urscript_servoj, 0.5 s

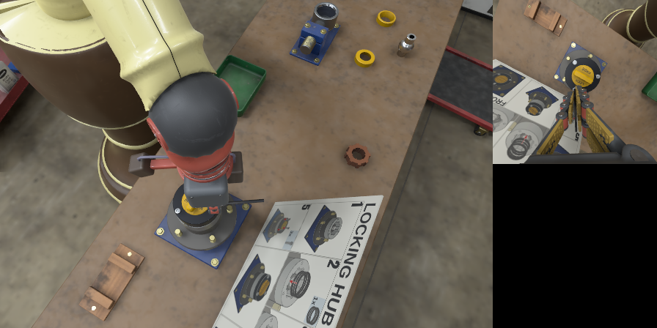R joints 35 18 29 84 -1 49 -59, 526 -348 184, 0 -1 -100, -42 91 -1, 4. Torso joints 259. Camera 629 -487 726, -13 38 -91, 94 35 1
servoj([0.6095, 0.3120, 0.5134, 1.4623, -0.0128, 0.8470, -1.0357])
rq_move(247)
set_torso([0.259])

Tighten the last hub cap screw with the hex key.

servoj([0.6198, 0.3161, 0.5142, 1.4535, -0.0122, 0.8474, 0.1442])
rq_move(255)
